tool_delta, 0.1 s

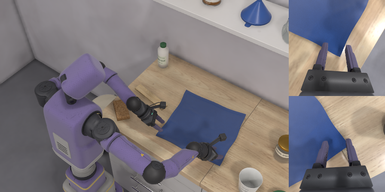R 262 1369 841, 62 70 34, 48 0 -88, 37. L 27 1372 994, 66 74 -12, -19 1 -98, 37. Camera 1438, -3 76 65, 100 3 0

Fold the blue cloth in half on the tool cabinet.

R497501504 L497500504
